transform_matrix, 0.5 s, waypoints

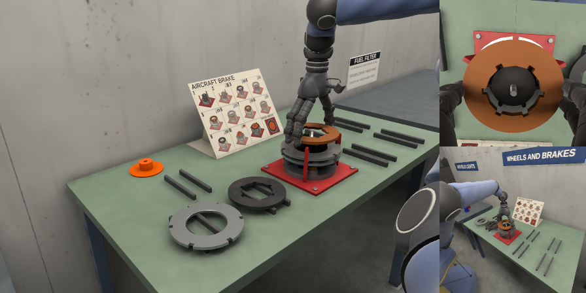R 335 -683 133, 0 1 -100, 51 86 1, 145, tips 0 -84 177, 15 84 177, -15 84 176. Base. Camera 244 291 513, 34 -85 -41, -94 -35 -4
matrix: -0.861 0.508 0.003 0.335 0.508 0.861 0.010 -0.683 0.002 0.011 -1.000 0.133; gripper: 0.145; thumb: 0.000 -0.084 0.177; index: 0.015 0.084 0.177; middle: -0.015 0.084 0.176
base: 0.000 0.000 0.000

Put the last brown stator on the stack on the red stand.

matrix: -0.861 0.508 0.004 0.334 0.508 0.861 0.011 -0.683 0.002 0.011 -1.000 0.123; gripper: 0.130; thumb: 0.000 -0.045 0.181; index: 0.015 0.055 0.182; middle: -0.015 0.055 0.181
